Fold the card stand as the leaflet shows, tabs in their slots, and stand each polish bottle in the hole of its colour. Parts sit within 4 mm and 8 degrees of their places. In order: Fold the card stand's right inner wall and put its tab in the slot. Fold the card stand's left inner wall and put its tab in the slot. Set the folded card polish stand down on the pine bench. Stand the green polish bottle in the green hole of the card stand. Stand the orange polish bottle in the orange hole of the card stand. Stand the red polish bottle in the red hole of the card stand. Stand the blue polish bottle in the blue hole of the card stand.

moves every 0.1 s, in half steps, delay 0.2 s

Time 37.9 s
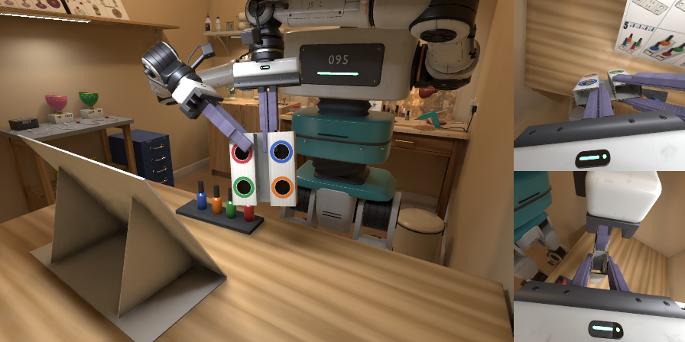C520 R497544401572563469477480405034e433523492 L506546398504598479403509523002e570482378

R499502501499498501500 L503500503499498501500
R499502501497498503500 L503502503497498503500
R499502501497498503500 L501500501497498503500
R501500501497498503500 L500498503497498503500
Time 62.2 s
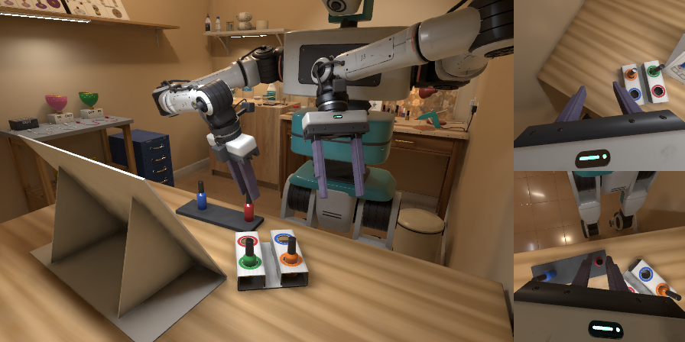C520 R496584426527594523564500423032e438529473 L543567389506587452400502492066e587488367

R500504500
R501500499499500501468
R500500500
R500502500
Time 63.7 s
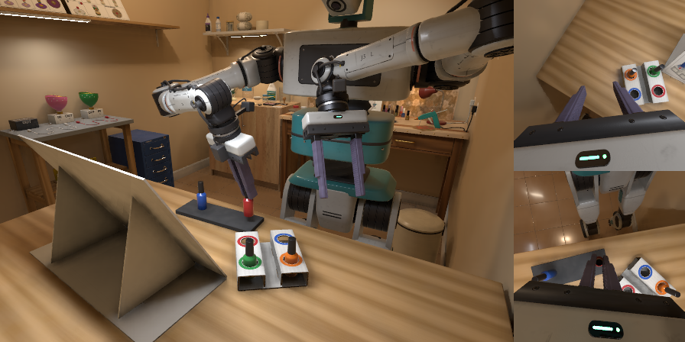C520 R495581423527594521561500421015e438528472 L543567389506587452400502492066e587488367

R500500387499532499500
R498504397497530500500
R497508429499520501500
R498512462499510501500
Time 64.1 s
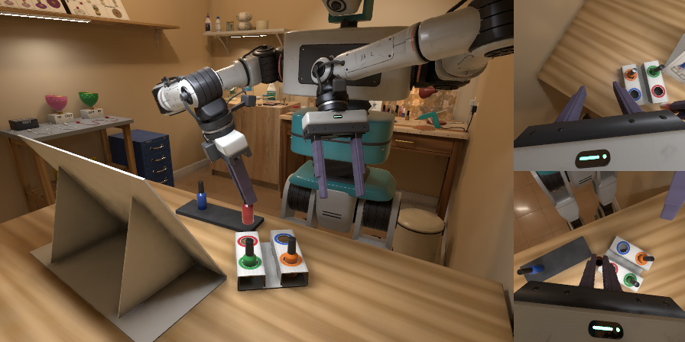C520 R495576402532593515542501409015e443525459 L543567389506587451400502492066e587488367

R500512486
hold
R500500500
hold
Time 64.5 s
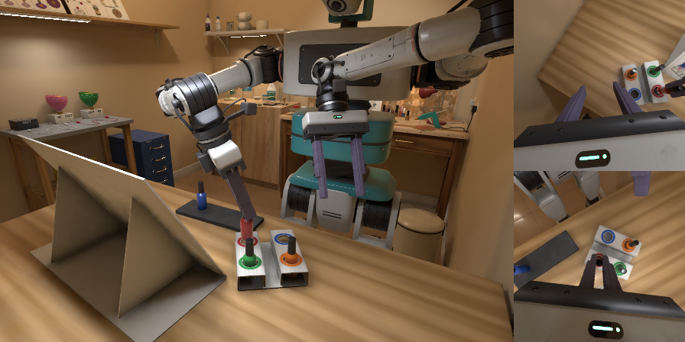C520 R495578391533594512532500405015e447526453 L543567389506587452400502492066e587488367

hold
R501504501
R501508501
R501516501
R500524500
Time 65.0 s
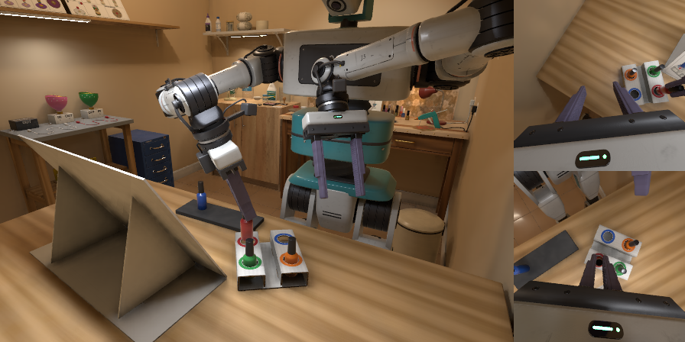C520 R495579391533594511532500405015e447526453 L543567389506587452400502492066e587488367

R500530500
R500534500
R500530500
R500522500500500500513
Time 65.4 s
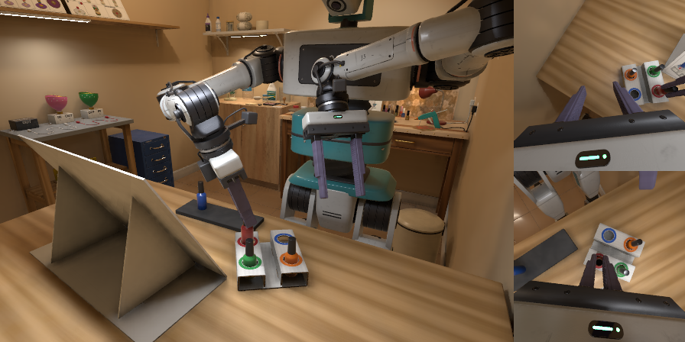C520 R495584392533594512532500405015e447528454 L543567389506587452400502492066e587488367

R499512499
R499504499
hold
hold
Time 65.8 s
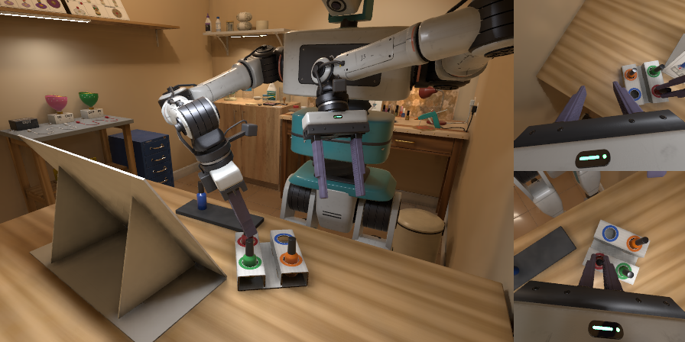C520 R495589391533594512532500405027e448530454 L543567389506587452400502492066e587488367

hold
R500486500
R500466503
R493438513499496499500
R482426530501492499504
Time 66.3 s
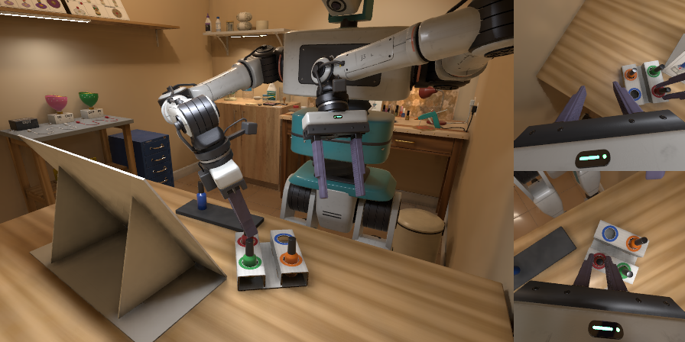C520 R495586391533594512532500405028e448530454 L543567389506587452400502492066e587488367

R461448560501486499500e466472543
R442480589503482497500e455484577
R432498602503480494500
R432504605504480493500
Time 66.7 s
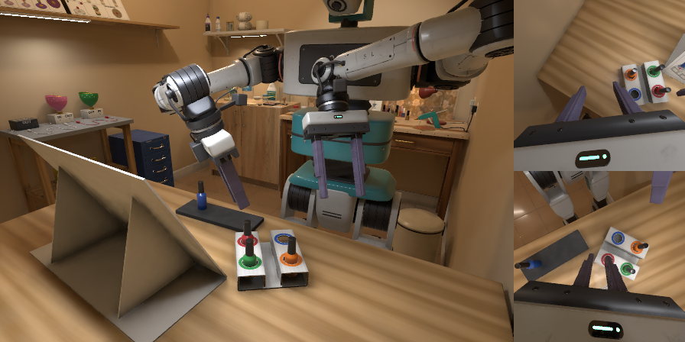C520 R489574401533594514540500408028e443525459 L543567389506587452400502492066e587488367

R432506605504480496500
R432506605504480496500
R435504599504482496500
R442504589503484497500
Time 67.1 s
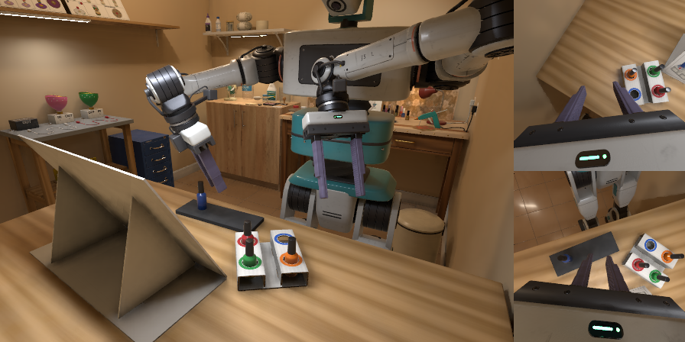C520 R474575424533592520553500415032e435523480 L543567389506587452400502492066e587488367

R458502565504488499500
R473502541504492499500
R487500518
R497500506500498500500
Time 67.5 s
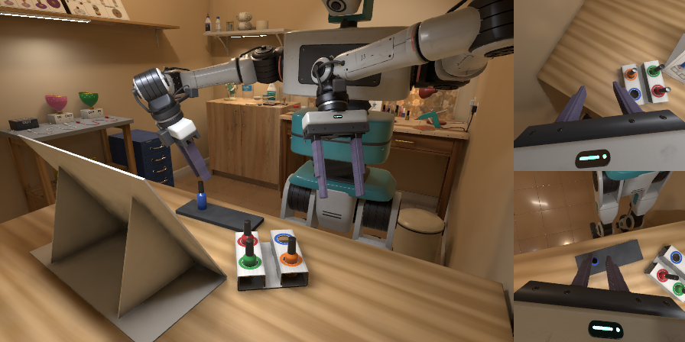C520 R463576440533591525561500421032e432520497 L543567389506587452400502492066e587488367

hold
hold
R500510500
R500520500
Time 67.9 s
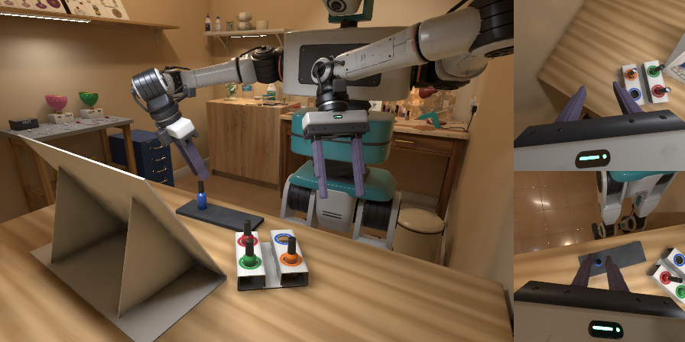C520 R462576442533591526562500422032e432520499 L543567389506587452400502492066e587488367

R500534500
R500544500
R500538500e501506499
R500526500
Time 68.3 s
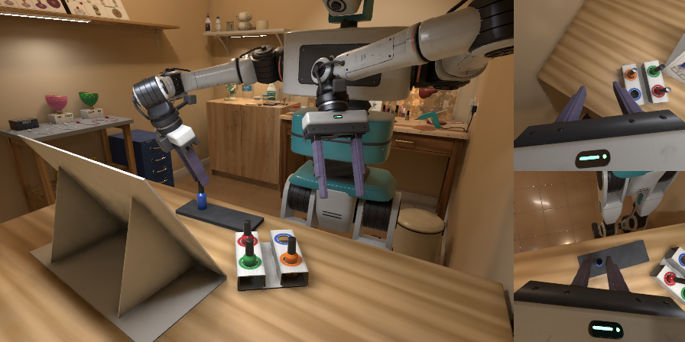C520 R462581442533591526562500422032e433521499 L543567389506587452400502492066e587488367

R499512499
hold
hold
R500500500500500500468
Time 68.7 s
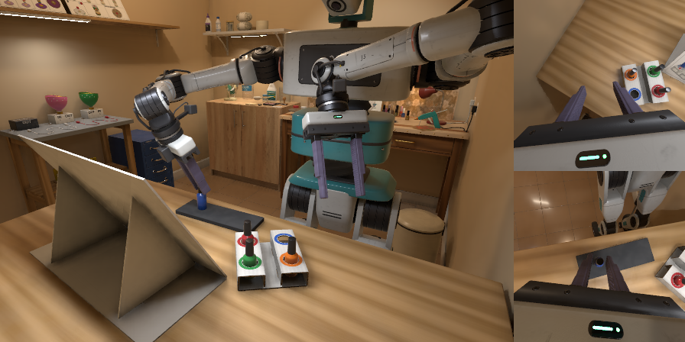C520 R462586442533591526562500422032e433522499 L543567389506587452400502492066e587488367

hold
hold
hold
hold
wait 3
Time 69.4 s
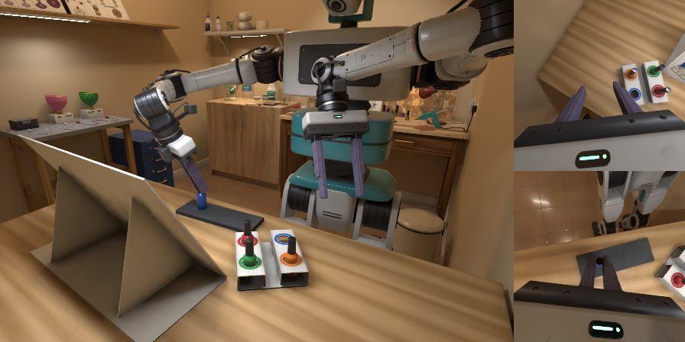C520 R462586442533591526562500422015e433522499 L543567389506587452400502492066e587488367

R500486500
R503472497
R520456483500502500500
R541450465500504500500
R563466442500504500500
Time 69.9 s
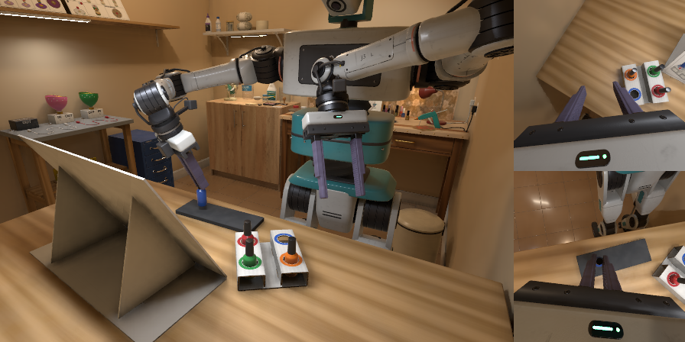C520 R463582441533591526562500421015e433521499 L543567389506587452400502492066e587488367

R580490428501506499500e510516414
R587500421501508499500e517516407
R587500421500508500500
R587500421497508500500
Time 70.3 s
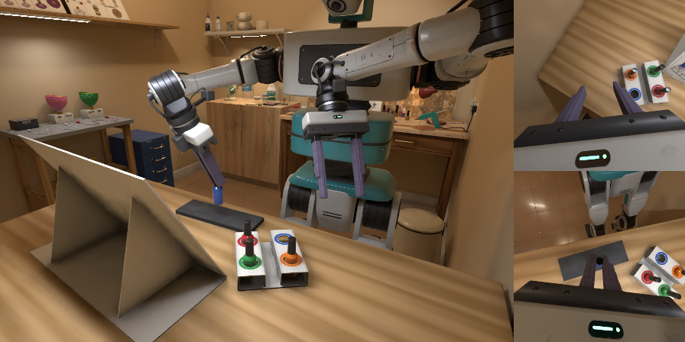C520 R478576428534591525559500419015e434523486 L543567389506587452400502492066e587488367

R586500419497508500500
R587500421499508499500
R587500421499508499500
R582500426497508500500e549498422
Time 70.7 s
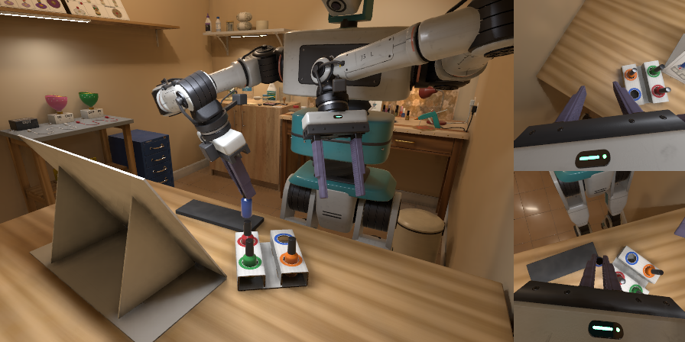C520 R497576411535591523554501416015e441527465 L543567389506587451400502492066e587488367

R571502435499506501500
R548508455497504500500
R525512474
R508510491
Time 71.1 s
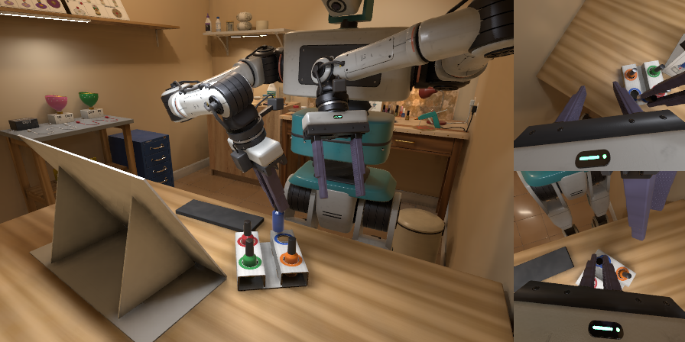C520 R514577396536591522550501414015e452527447 L543567389506587451400502492066e587488367

hold
hold
hold
R499504501
R499510501
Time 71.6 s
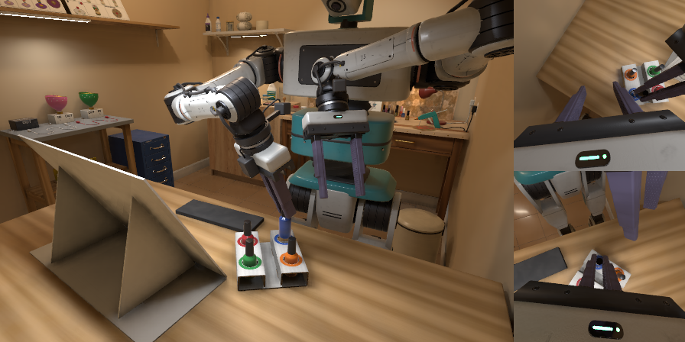C520 R516578394536591520550499413015e454528445 L543567389506587452400502492066e587488367

R500516500
R500522500
R500530500
R500534500
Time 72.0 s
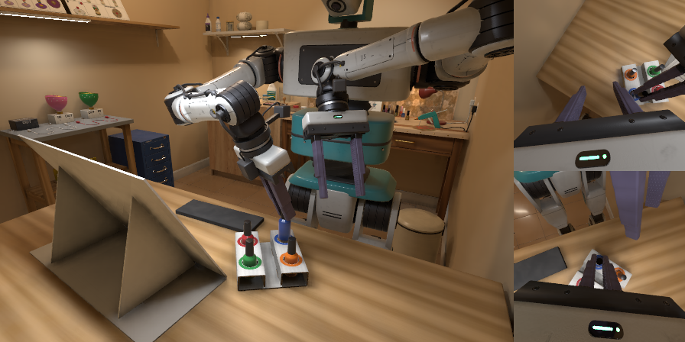C520 R516580394536591520550499413015e455529445 L543567389506587452400502492066e587488367

R500530500
R500522500500500500513
R500512500
hold
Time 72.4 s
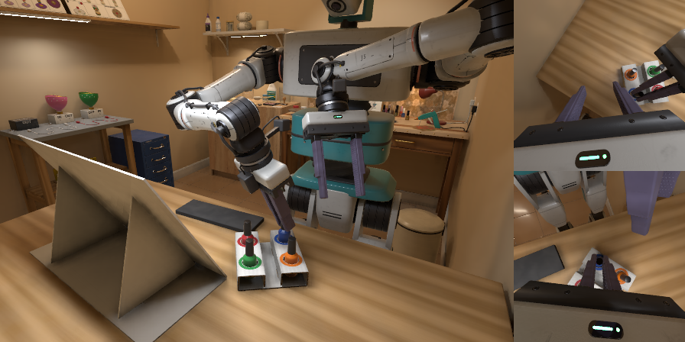C520 R516587394537591520550500413015e455532446 L543567389506587452400502492066e587488367

R500502500
hold
hold
hold
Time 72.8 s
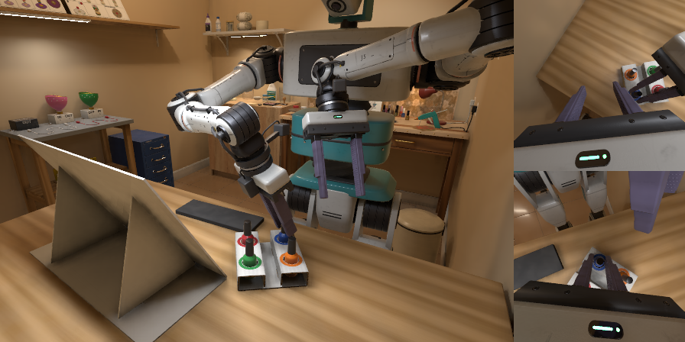C520 R516589394537591521550500413028e455533446 L543567389506587452400502492066e587488367

hold
R500490500
R500476500
R499454499
R494436497500500500540
R489424494500500500540
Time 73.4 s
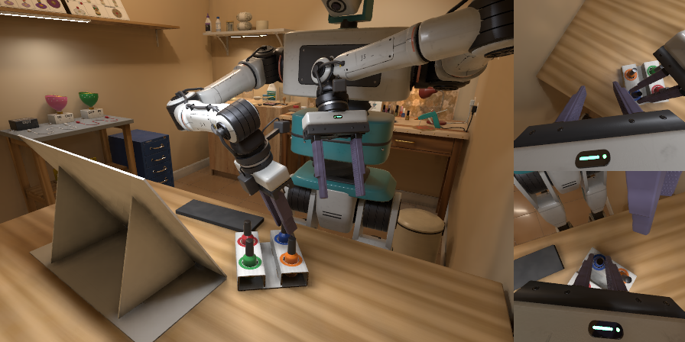C520 R516586394536591520550499413028e455532446 L543567389506587452400502492066e587488367

R483418492500500500540e494456489
R479424487501500501540e497450486
R479434487503500500523e497450489
R486452492501500499500e496458493
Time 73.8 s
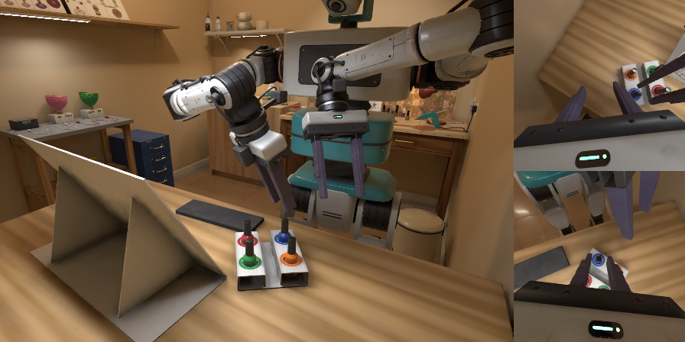C520 R513570393536591520550499413047e454525444 L543567389506587452400502492066e587488367

R491470494e494470500
R496486499
hold
hold
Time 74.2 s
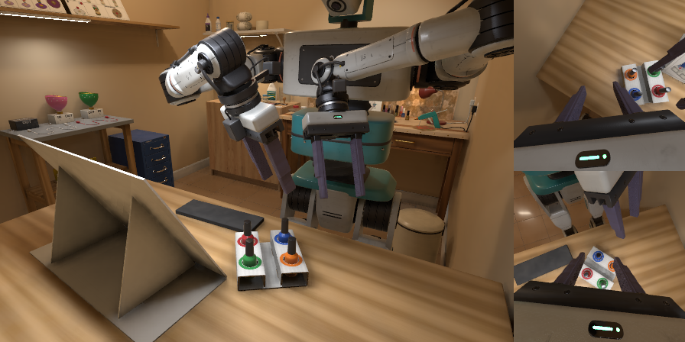C520 R510559391537591521549500413070e453515442 L543567389506587452400502492066e587488367

hold
hold
hold
hold
